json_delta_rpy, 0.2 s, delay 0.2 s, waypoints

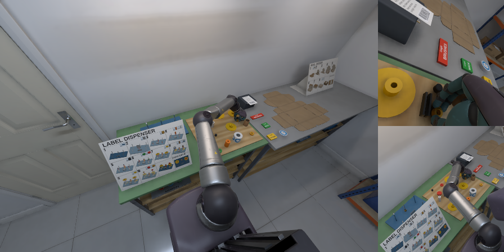R 541 -516 27, 0 0 -100, -30 -96 0, 11, tips 15 33 124, 24 59 125, 6 60 125, -10 40 63, -21 39 57. Base. Camera 16 122 763, 62 -25 -75, -37 -93 0

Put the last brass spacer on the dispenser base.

{"arm": {"position": {"x": 4.8, "y": 27.7, "z": 39.5}, "rotation": {"roll": -0.3, "pitch": 0.3, "yaw": 10.8}, "grip": 0.00, "thumb": {"thumb_x": 0.0, "thumb_y": 7.1, "thumb_z": -2.1}, "index": {"index_x": -0.7, "index_y": -2.6, "index_z": -1.0}, "middle": {"middle_x": -0.1, "middle_y": -4.4, "middle_z": -2.0}, "ring": {"ring_x": 0.1, "ring_y": -0.1, "ring_z": -4.4}, "little": {"little_x": 1.0, "little_y": 1.0, "little_z": -3.0}}, "base": {"forward": 0.6, "left": 0.2, "turn_left": 0.0}}
